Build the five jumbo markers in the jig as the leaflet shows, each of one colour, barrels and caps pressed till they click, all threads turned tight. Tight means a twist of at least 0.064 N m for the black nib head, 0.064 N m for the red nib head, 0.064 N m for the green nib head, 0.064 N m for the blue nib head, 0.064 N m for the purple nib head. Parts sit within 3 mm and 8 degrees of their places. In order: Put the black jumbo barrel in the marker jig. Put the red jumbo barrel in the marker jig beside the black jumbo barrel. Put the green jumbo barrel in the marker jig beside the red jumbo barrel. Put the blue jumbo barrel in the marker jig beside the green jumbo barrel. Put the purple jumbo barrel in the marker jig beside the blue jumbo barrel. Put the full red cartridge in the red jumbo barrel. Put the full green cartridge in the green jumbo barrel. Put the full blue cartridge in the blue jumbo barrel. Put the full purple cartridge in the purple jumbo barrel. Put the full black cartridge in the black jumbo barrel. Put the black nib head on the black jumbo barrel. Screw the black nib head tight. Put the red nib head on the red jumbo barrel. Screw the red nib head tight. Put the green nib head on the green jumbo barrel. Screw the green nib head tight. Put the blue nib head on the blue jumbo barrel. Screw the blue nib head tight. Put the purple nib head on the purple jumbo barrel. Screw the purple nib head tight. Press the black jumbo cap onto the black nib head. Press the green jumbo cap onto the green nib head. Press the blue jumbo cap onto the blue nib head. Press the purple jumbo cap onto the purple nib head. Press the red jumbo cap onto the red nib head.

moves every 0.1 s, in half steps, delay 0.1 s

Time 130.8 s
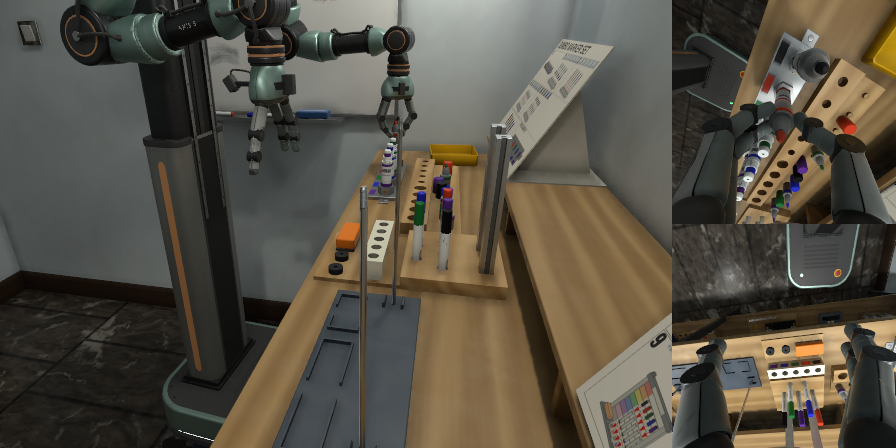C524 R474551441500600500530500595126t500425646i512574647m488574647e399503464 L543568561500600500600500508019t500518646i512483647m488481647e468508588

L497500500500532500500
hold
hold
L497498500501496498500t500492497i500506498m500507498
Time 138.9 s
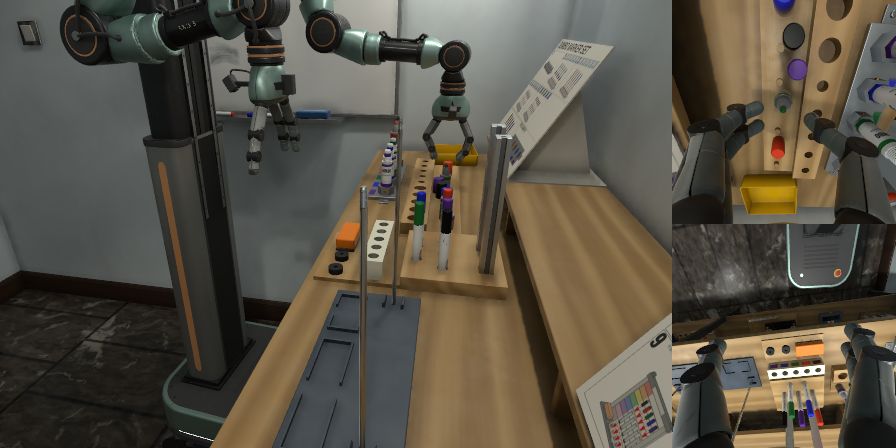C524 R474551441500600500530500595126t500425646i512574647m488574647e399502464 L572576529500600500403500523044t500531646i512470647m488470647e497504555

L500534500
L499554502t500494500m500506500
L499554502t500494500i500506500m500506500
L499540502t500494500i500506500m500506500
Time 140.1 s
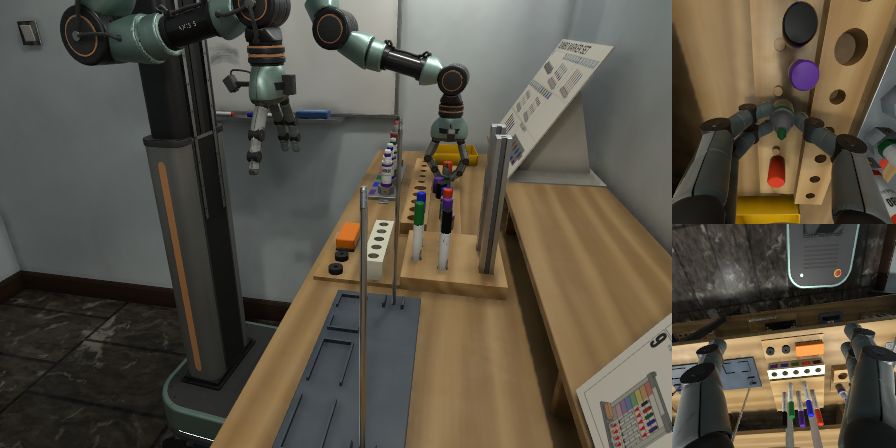C524 R474551441500600500530500595126t500425646i512574647m488574647e399502464 L572589529500600500403500523019t500518645i512482647m488482647e501503554

Lt500491497m500508498
hold
L497490503
L497470503
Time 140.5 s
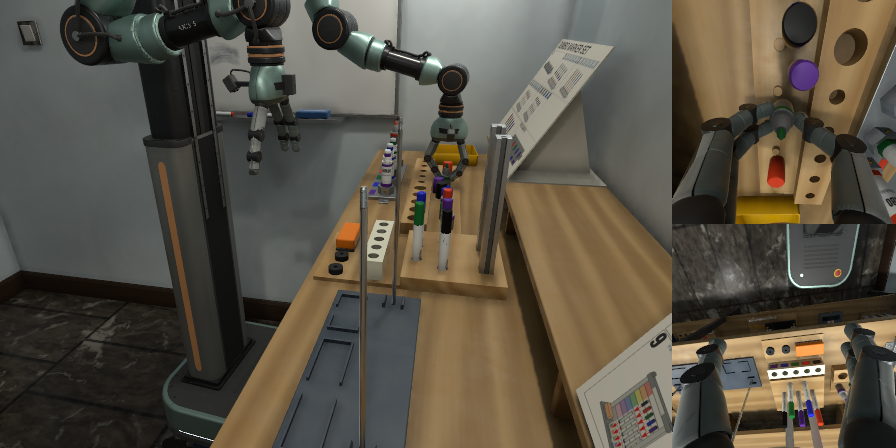C524 R474551441500600500530500595126t500425646i512574647m488574647e399502464 L572589529500600500403500523019t500518645i512482647m488482647e501503554

L492452506500486500500
L480448512500448500500
L466452518500412500500
L458456525500394500500
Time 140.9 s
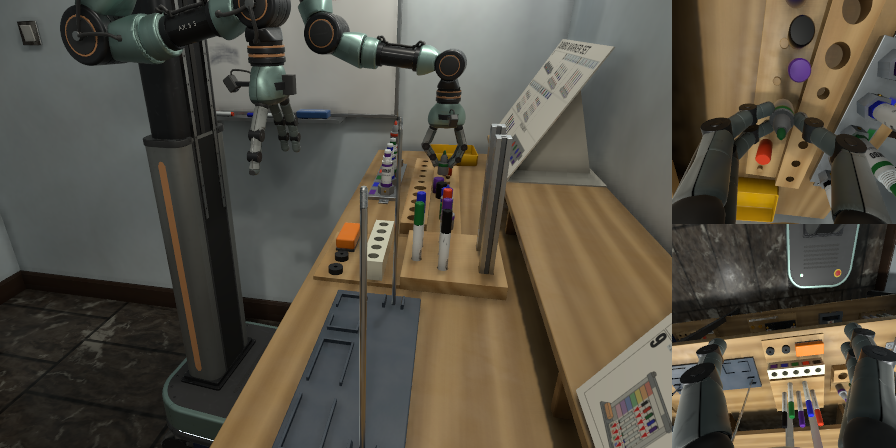C524 R474551441500600500530500595126t500425646i512574647m488574647e399502464 L569580530500600500400500497019t500518645i512482647m488482647e496505555

L457458526500392500500
L458458528502392501500
L460460526502394501500
L458460525500394500500
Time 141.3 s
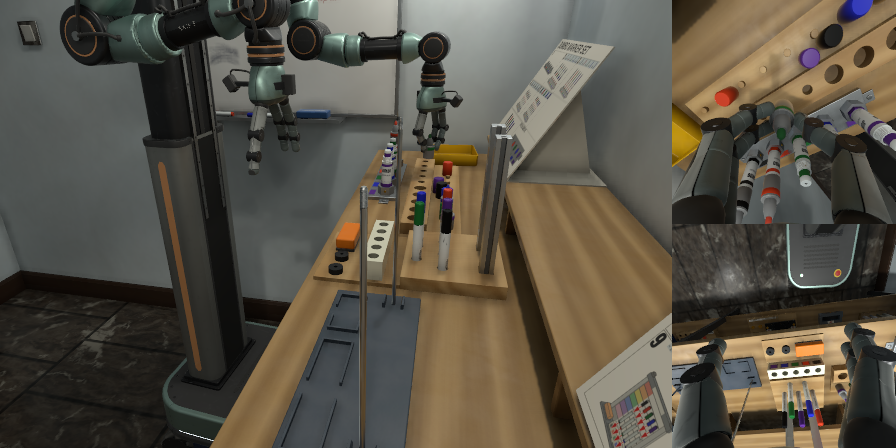C524 R474551441500600500530500595126t500425646i512574647m488574647e399502464 L560571536500600500433500426019t500518645i512482647m488482647e485509560

L458460525500394500500
L457462526499392502500
L454466524499392502500
L450472526502392501500
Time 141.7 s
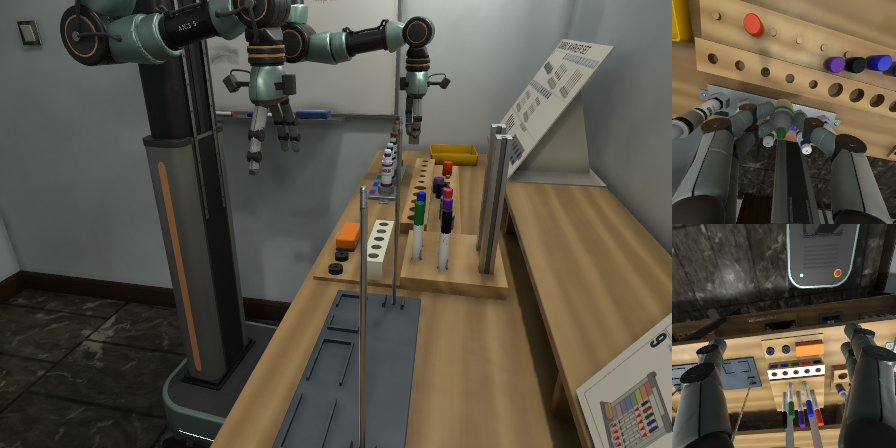C524 R474551441500600500530500595126t500425646i512574647m488574647e399503464 L551562541501600499506499400019t500518645i512482647m488482647e476510565

L448480524502392501500
L453492518502394501500
L463500513499406502500
L481502507500446500500
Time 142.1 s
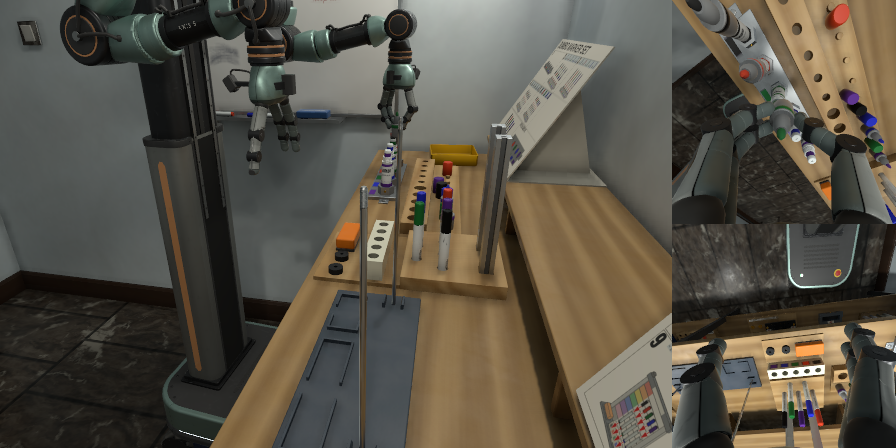C524 R474551441500600500530500595126t500425646i512574647m488574647e399503464 L541559545500600500575500434019t500518645i512482647m488482647e466511569

hold
hold
hold
hold
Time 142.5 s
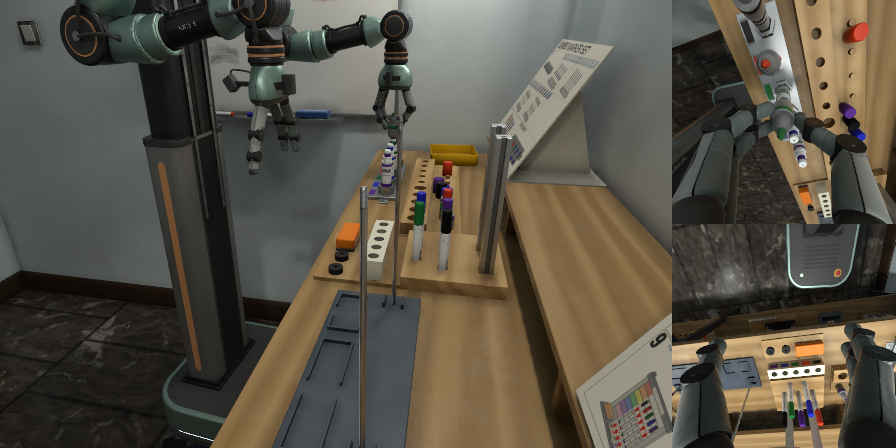C524 R474551441500600500530500595126t500425646i512574647m488574647e399503464 L539560546500600500584500446019t500518645i512482647m488482647e464511570

L498508499
L498518499
L498522499
L500520500500508500500
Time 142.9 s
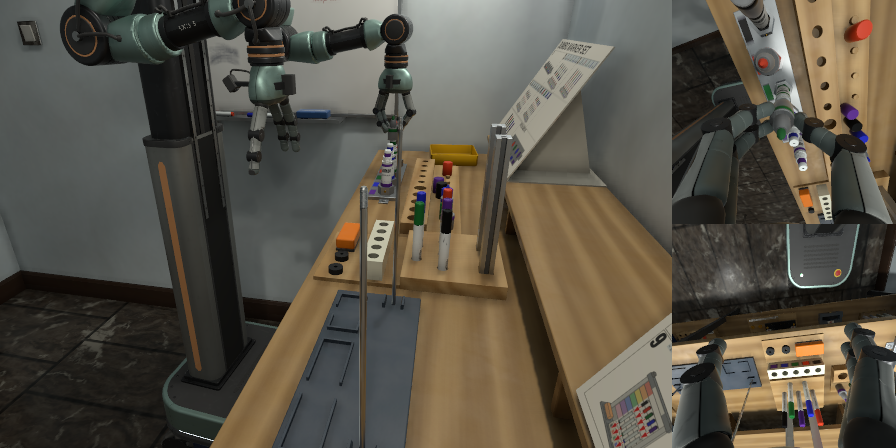C524 R474551441500600500530500595126t500425646i512574647m488574647e399503464 L539562546500600500584500446019t500518645i512482647m488482647e464511569

L497516500500546500500
L497510500498588499500
L497508500500608500500
L497506500500614500500
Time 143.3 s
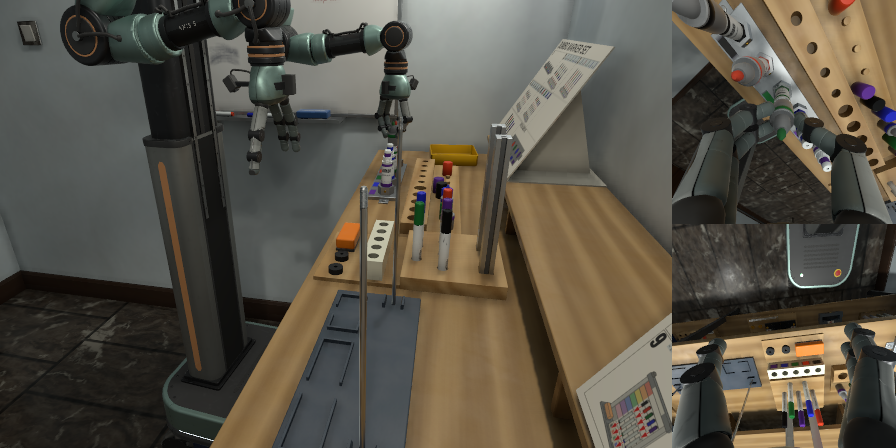C524 R474551441500600500530500595126t500425646i512574647m488574647e399503464 L539566546500600500554500416019t500518645i512482647m488482647e463511570

L497504500500616500500
L497502500500614500500
L497502500498614499500
L499502502498614499500
